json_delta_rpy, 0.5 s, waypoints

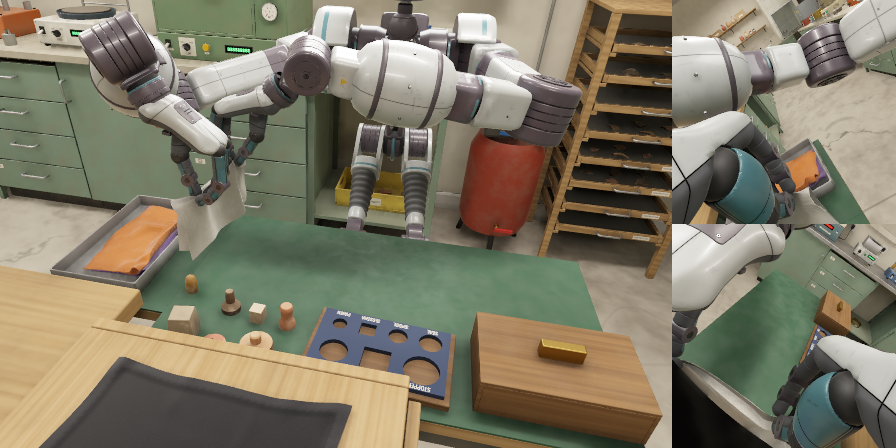R 810 -314 182, -2 -14 -99, 7 99 -14, 0, tips 23 51 151, 31 71 154, 6 69 153. L 651 -303 179, 0 -20 -98, 4 98 -20, 0, tips 21 -51 151, 30 -69 154, 6 -68 153. Camera 1501 22 576, -84 -11 -53, -15 99 3

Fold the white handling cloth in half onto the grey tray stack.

{"right": {"position": {"x": 0.1, "y": -71.4, "z": -0.8}, "rotation": {"roll": -2.1, "pitch": 0.0, "yaw": 0.5}, "thumb": {"thumb_x": 0.6, "thumb_y": 11.4, "thumb_z": -4.2}, "index": {"index_x": -1.0, "index_y": -9.2, "index_z": -3.1}, "middle": {"middle_x": 0.4, "middle_y": -3.0, "middle_z": -1.1}}, "left": {"position": {"x": -0.7, "y": -72.2, "z": -1.1}, "rotation": {"roll": -3.5, "pitch": -0.1, "yaw": 1.1}, "thumb": {"thumb_x": 2.3, "thumb_y": -11.3, "thumb_z": -4.4}, "index": {"index_x": -0.7, "index_y": 9.4, "index_z": -3.3}, "middle": {"middle_x": 0.1, "middle_y": 2.4, "middle_z": -1.0}}}
